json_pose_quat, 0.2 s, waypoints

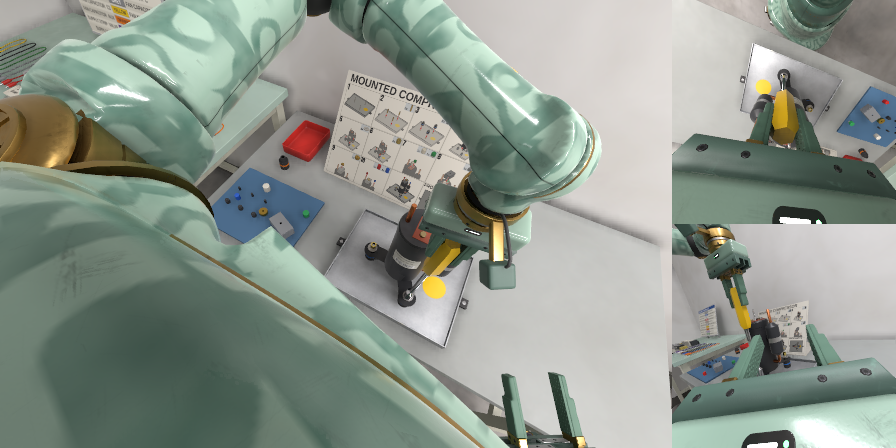R 293 -162 215, 68 69 25, 71 -70 1, 60. L 331 46 295, 0 1 -100, -36 93 0, 29. Base. Head 44 59. Camera 93 47 666, 37 36 -86, 69 -72 0
{"right": {"position": [0.293, -0.162, 0.215], "rotation": [0.304, -0.563, -0.239, -0.731], "gripper": 0.060}, "left": {"position": [0.331, 0.046, 0.295], "rotation": [0.001, -0.185, 0.983, 0.002], "gripper": 0.029}, "base": [0.000, 0.000, 0.000], "head": [0.768, 1.030]}

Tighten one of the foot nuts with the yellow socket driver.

{"left": {"rotation": [0.002, 0.066, 0.998, 0.002], "gripper": 0.025}, "head": [0.766, 1.029]}
